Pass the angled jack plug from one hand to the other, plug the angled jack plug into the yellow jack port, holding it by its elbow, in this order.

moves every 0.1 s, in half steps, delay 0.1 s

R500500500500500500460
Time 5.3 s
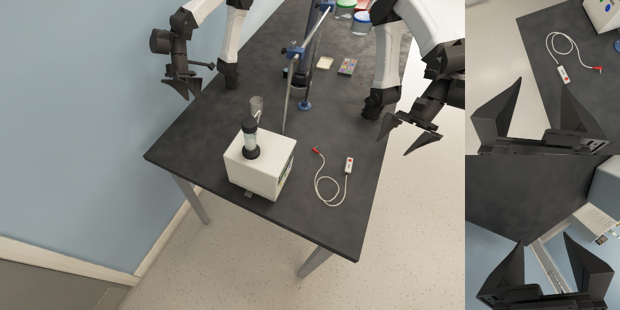C553 R442639418496578438568457441075 L589639347455580460451516586075

R519502494501492498460
R547504487503480500471
R584506479507464500500
R615504475509450504500
R635502474509442509500
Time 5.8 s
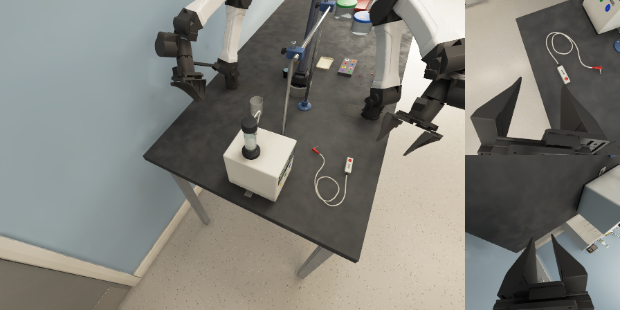C553 R455640414508580440579459455032 L589639347455580460451516586075

R644498478505436514500
R643496483503434517500
R642494484498436520500
R641494483493440520500
R640494481488442521500
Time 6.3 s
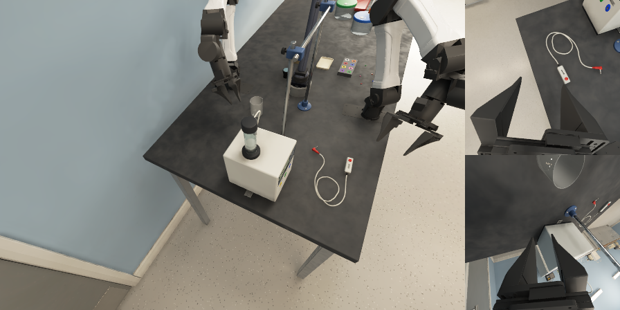C553 R488639409526582450596471503032 L589639347455580460451516586075

R639500475484444518500
R639508468479450515500
R637518461477458511500
R636526453475464507500
R630536446478470504500
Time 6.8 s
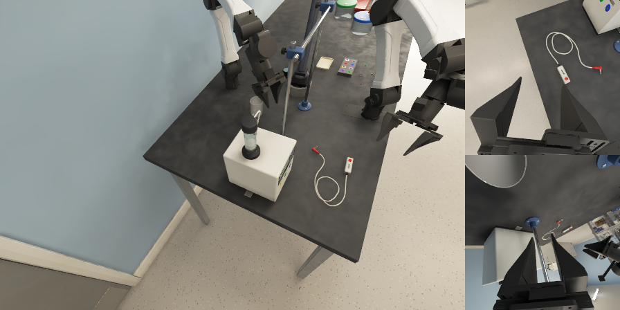C553 R517641402536579450590484540032 L589639347455580460451516586075

R624546442479474502500
R615556433480478503500
R608562425485482504500
R595560410494488508500
R578550399505494516500
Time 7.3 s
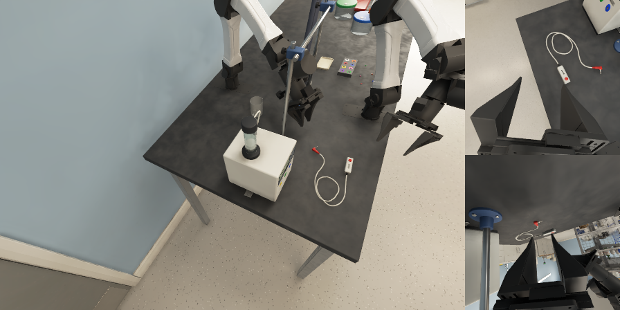C553 R546654385543573447582494557032 L589639347455580460451516586075

R546536402516498522500
R511524424526500526500
R487514456524502522500
R487508483
hold
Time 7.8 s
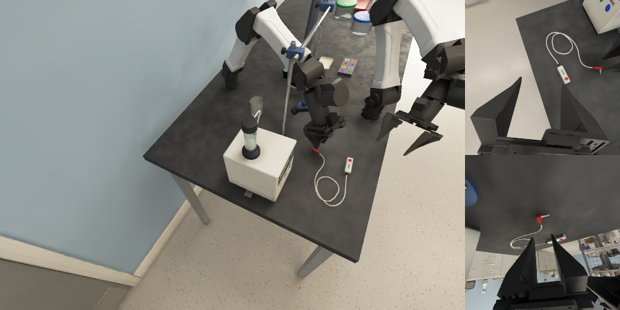C553 R551658369531585457582498557032 L589639347455580460451516586075

hold
hold
R501518496502502501492
R504536491502506501500
R506542492502508501500
R504538491
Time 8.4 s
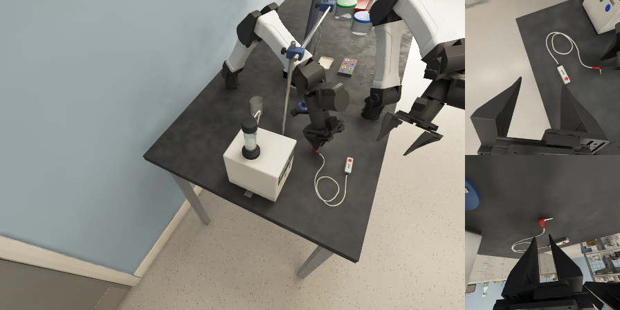C553 R551662368530586458583498555024 L589639347455580460451516586075

R502530494500504500500
R502522497
hold
hold
hold
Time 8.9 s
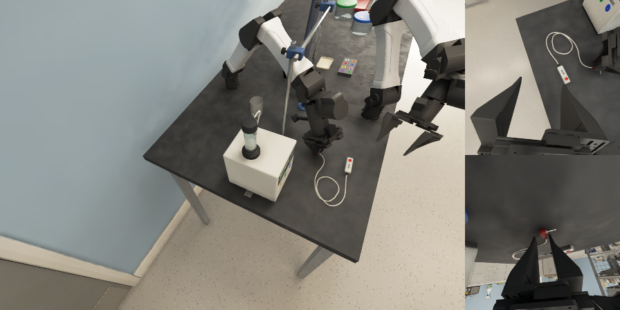C553 R551667367529586457585498553024 L589639347455580460451516586075

hold
hold
R504504498500502500476
R507504497
R507504497
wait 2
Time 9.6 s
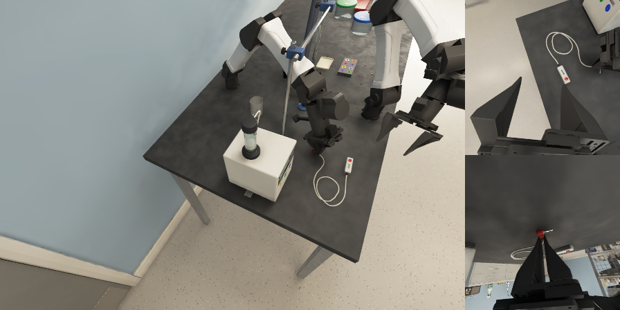C553 R552667367529586457585498553006 L589639347455580460451516586075

R500504500
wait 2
R508488496493486507500 L493500500504504501460
R519472491484470515500 L485498497508510503460
R531466485470450528500 L476498495514516505465
R537470480461436536500 L466498493517520507500
R544474477455428542500 L457498491522524511500
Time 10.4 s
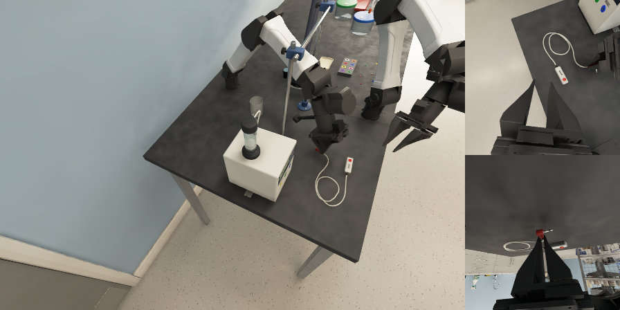C553 R556663365529584454574511566006 L587639346452581466456512589026

R546474474454424543500 L449496488525528513500
R543474472455424549500 L445498487526530512500
R536476471458424551500 L444502489527532510500
R514480471462426556500 L445508495528532506500
R493486473465430561500 L446510500526534504500
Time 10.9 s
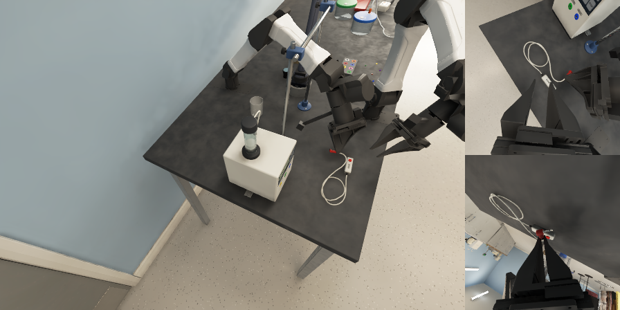C553 R565656359531577444506557582006 L575639344441581497478488597026

R469496478470438569500 L445514504528534503500
R451500482472444573500 L445516507527534500500
R439500488476448577500 L445520514526534499500
R433502491481452578500 L445524517524532498500
R437502491485460568500 L446526520521528498500
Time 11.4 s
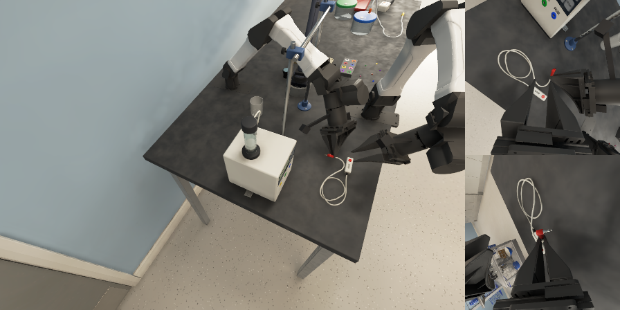C553 R556657356514578439437554556006 L562642346444578530504467594026

R447502494490468555500 L452524519517524497500
R468498497494480533500 L460518518510516497500
R485496497497492515500 L471514513506508499500
L483508507
hold
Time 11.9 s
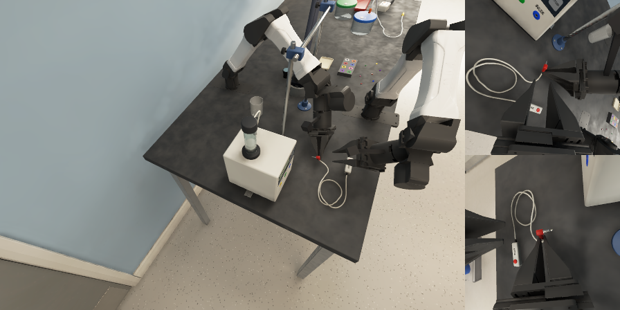C553 R547658355500578437414532540006 L553647350451575545517458589026

L497502500500500500500
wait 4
L487508508504502501492
L474514516507504500500
L465518521507504500500
L463520520507502500500
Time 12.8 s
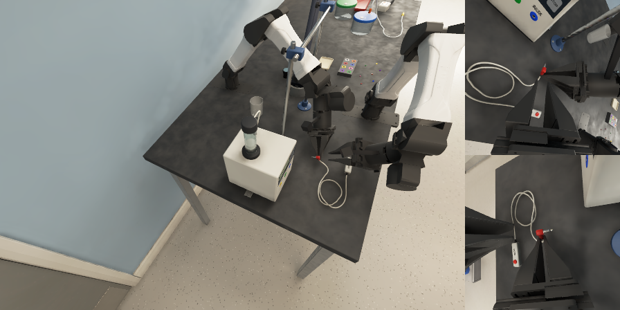C553 R547658355500578437414532540006 L550648352452574548519455587018

L471520516
L479518512
L487514511
L493512507
hold
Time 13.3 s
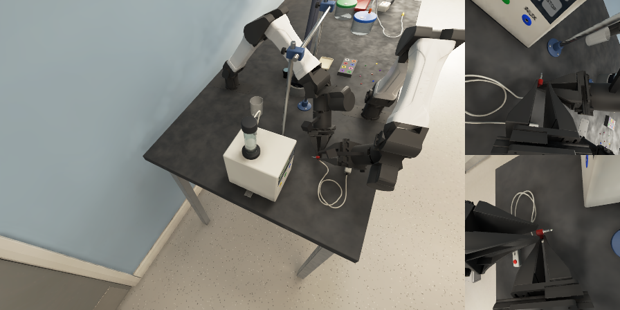C553 R547658355500578437414532540006 L545652355453573550519453586018

hold
hold
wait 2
L498500496502500501482
L499498494
hold
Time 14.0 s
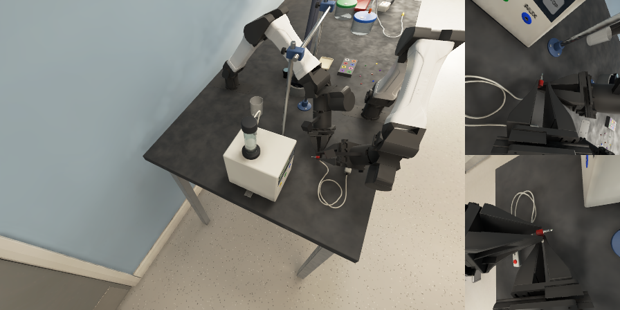C553 R547658355500578437414532540005 L545653355453573550519454586008

hold
hold
R500496497497500500519
hold
hold
R498494499500500500500
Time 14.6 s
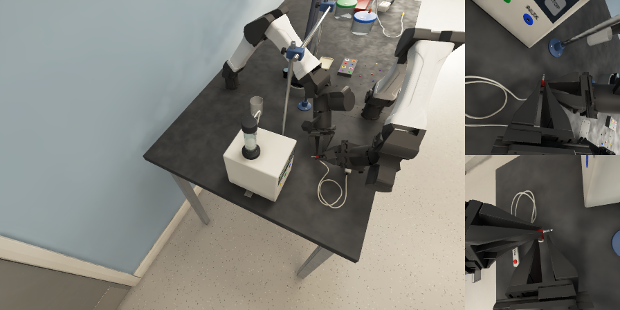C553 R547658355500577437414532540024 L545653355453573550519453586008

hold
R500496500
R506494509501498498500
R511492525506494495500
R517494545513488489500
R525502560521482485500
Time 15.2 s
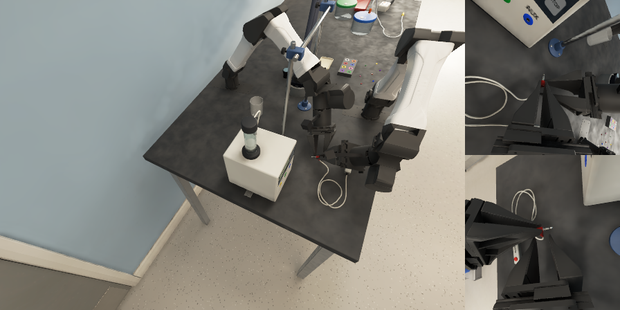C553 R548657357503579438414533538024 L545653355453573550519453586008

R529502566524480480500 L493496493499502504500
R531496562523480475500 L484494474496504512500
R528480543515486476500 L469492450488508523500
R516464512502498484500 L455490433482512531500
R507462490493504493500 L447488417473516537500
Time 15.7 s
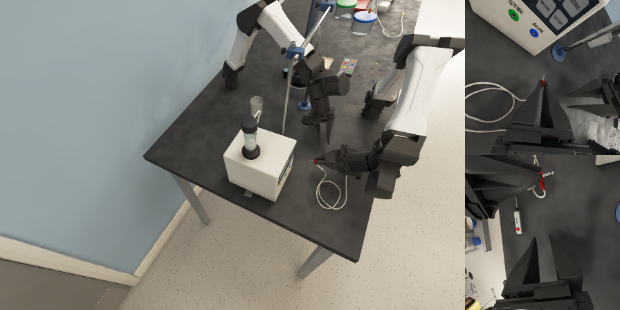C553 R555655369524584452415542532024 L541652349448571548527460588008

R503476490 L446486411468518541500
R501488496 L445486408463520545500
R500492500498502499500 L445488408459522547500
L448490428462520542500
L449492458471514533500
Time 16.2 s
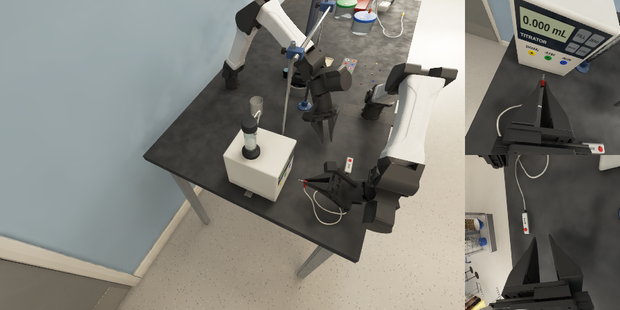C553 R555651368525582449417545532024 L528649328433562539548497588008

L460496483483508520500
L474498496
hold
hold
hold
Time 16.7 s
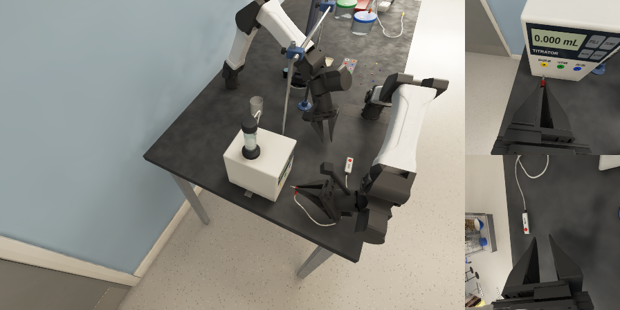C553 R555651368525582449417545532024 L522649325428559537552511585008

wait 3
L490504503500502503500
L483510507
L477510511500502503500
L477506511
L481502509
L485500507
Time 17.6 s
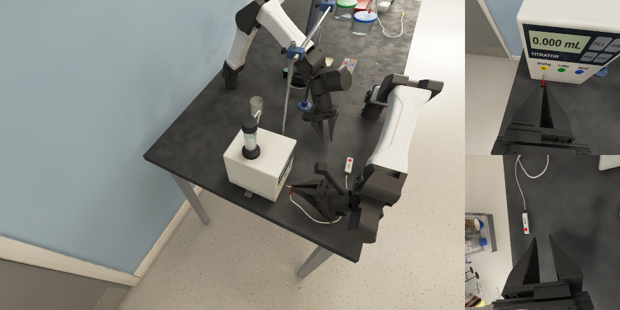C553 R555651368525582449417545532024 L519650327428558538553512584008

hold
hold
hold
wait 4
L493492500
L490490500
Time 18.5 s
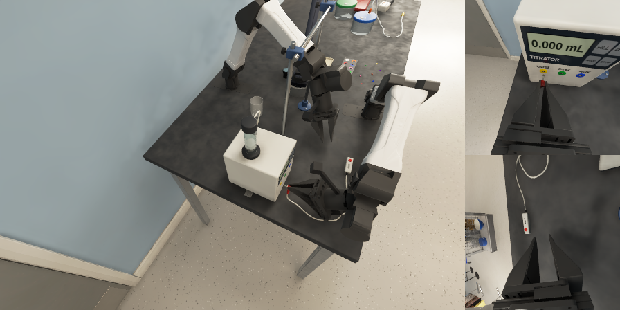C553 R555651368525582449417545532024 L517651328428558538553511584008

L489492502
L489494505
L491498506
L494500505
L495500504
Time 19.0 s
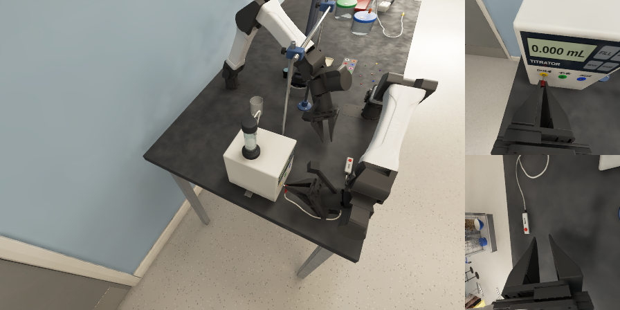C553 R555651368525582449417545532024 L515651328428558537553512584008

L496500505
L494498505
L494496505
L494496505
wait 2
L490496507500498500500
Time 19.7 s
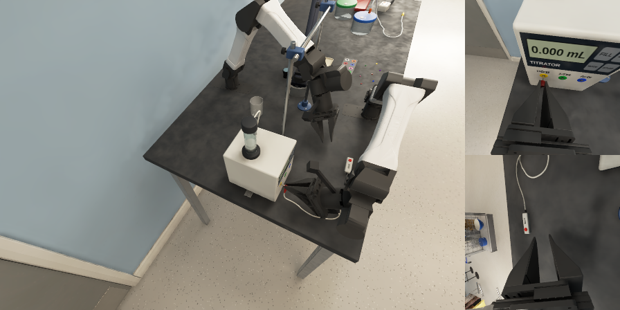C553 R555651368525582449417545532024 L515651329427558537553511584008

L485496511500496500500
L482494511498498499500
L482494511498502499500
L482494511498506499500
L479494512499508502500
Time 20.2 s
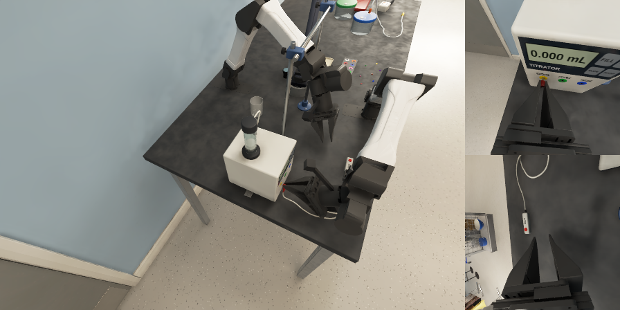C553 R555651368525582449417545532024 L514651330429561536552511585008

L476494512503508507500
L476494512503506512500
L473494513505504514500
L472494514503500512500
L471492516502496511500
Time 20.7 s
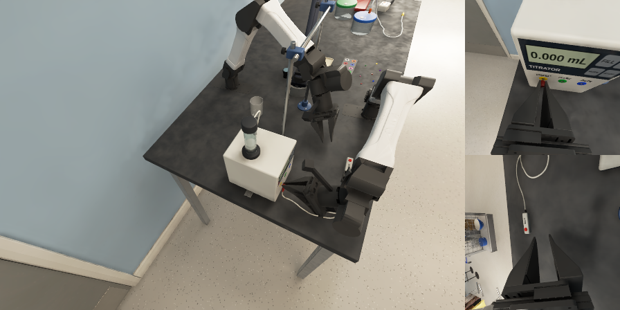C553 R555651368525582449417545532024 L513651330429560538553510584008

L472492514500496507500
L472492514499502504500
L471492516499506504500
hold
hold
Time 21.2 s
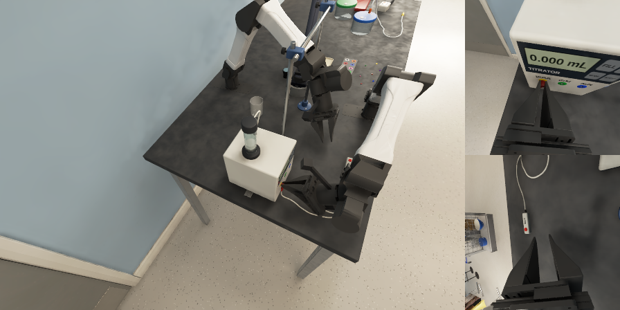C553 R555651368525582449417545532024 L512651331429561536551510585008

L485492507
L497492500
L506492495
L510492493
L509492494
hold
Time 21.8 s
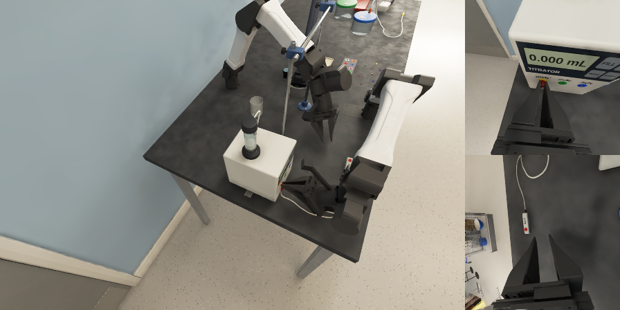C553 R555651368525582449417545532024 L513651329428560536552511584008

L504492501502502504500
hold
hold
L500500500500500500500
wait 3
L501500498500500500527
hold
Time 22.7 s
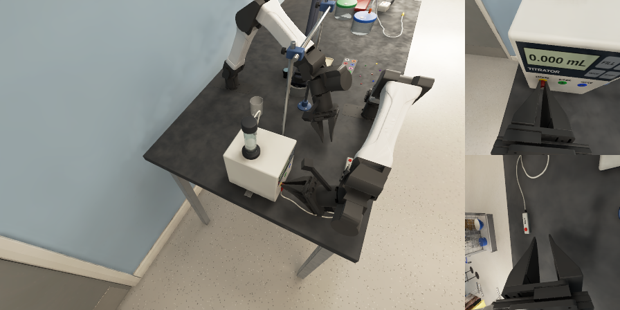C553 R555651368525582449417545532024 L513651329429560537553512584008

hold
hold
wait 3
L517496493502500504500
L538490485502502504500
L558484481
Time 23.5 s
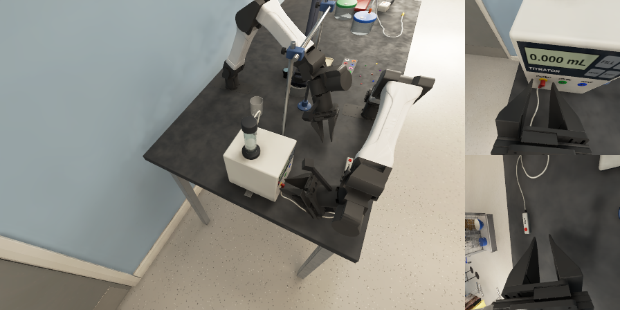C553 R555651368525582449417545532024 L515651328428559537552512584035

L571478480
L572474483502500501500
L563474489
L542482493
L521488498
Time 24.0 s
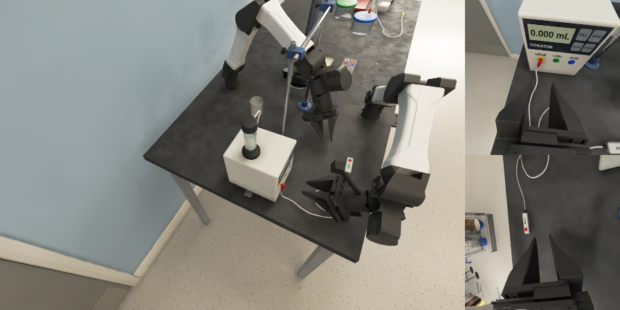C553 R555651368525582449417545532024 L530646324428558538553511584035

hold
hold
hold
hold
hold
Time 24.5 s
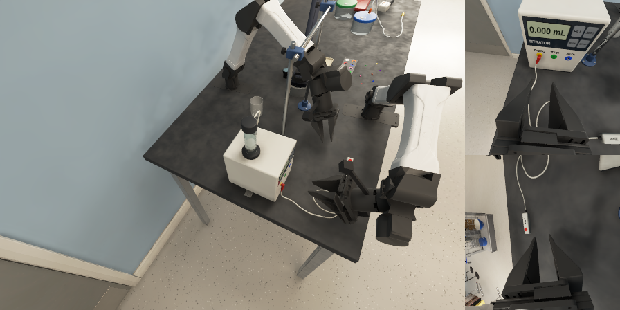C553 R555651368525582449417545532024 L531645324428558538553511584035

hold
hold
hold
hold
hold
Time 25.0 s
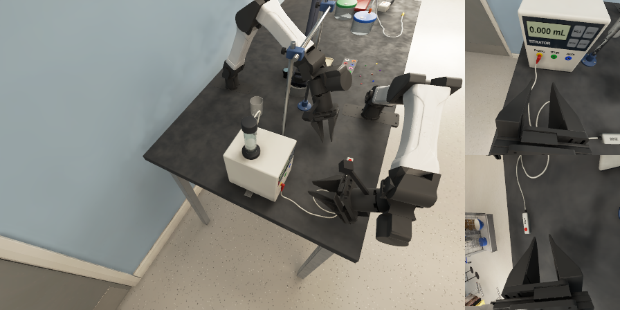C553 R555651368525582449417545532024 L531645324428558538553511584035

done
